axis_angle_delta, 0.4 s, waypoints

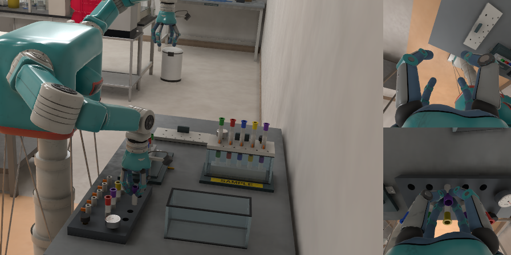R 347 -309 889, 0 0 -100, -76 -65 0, 10, tips 0 -11 123, 13 0 123, 0 13 123, -11 0 122. L 316 440 1168, -1 0 -100, 92 -39 -1, 71, tips 0 42 123, 42 0 123, 0 -42 123, -42 0 123. Base. Camera 551 -1518 1555, -5 93 -36, 99 8 8

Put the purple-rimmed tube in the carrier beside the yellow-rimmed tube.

right position: 0.0 0.9 4.4; gripper: 0.0; thumb: 0.0 1.3 -0.7; index: -1.9 0.0 -1.0; middle: 0.0 -2.0 -1.1; ring: 1.4 0.0 -0.8
left position: 0.0 0.0 0.0; gripper: 7.1; thumb: 0.0 0.1 0.0; index: 0.0 0.0 0.0; middle: 0.0 0.0 0.0; ring: -0.1 0.0 0.0
base: 0.0 0.0 0.0
